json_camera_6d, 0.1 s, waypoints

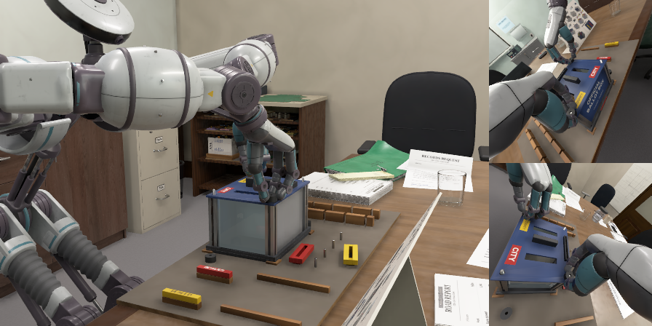R 55 60 1172, 0 98 21, 78 -13 62, 14, tips 20 40 153, 34 74 155, 9 75 154. L 15 11 1401, 3 97 22, -46 -19 87, 15, tips 22 -40 153, 34 -75 154, 9 -76 154. Base. Camera 1223, -1 -98 -21
{"right": {"position": [0.055, 0.060, 1.172], "rotation": [-0.632, -0.163, 0.758, 0.775, -0.133, 0.617], "gripper": 0.014, "thumb": [0.020, 0.040, 0.153], "index": [0.034, 0.074, 0.155], "middle": [0.009, 0.075, 0.154]}, "left": {"position": [0.015, 0.011, 1.401], "rotation": [-0.888, 0.125, -0.443, -0.460, -0.188, 0.868], "gripper": 0.015, "thumb": [0.022, -0.040, 0.153], "index": [0.034, -0.075, 0.154], "middle": [0.009, -0.076, 0.154]}, "base": [0.000, 0.000, 0.000]}

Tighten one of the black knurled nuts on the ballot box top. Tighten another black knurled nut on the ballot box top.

{"right": {"position": [0.056, 0.059, 1.172], "rotation": [-0.361, -0.192, 0.912, 0.933, -0.082, 0.352], "gripper": 0.001, "thumb": [0.022, 0.049, 0.151], "index": [0.033, 0.069, 0.153], "middle": [0.009, 0.073, 0.153]}, "left": {"position": [0.016, 0.011, 1.400], "rotation": [-0.987, 0.045, -0.157, -0.162, -0.207, 0.965], "gripper": 0.000, "thumb": [0.022, -0.050, 0.151], "index": [0.033, -0.072, 0.154], "middle": [0.009, -0.072, 0.153]}, "base": [0.000, 0.000, 0.001]}
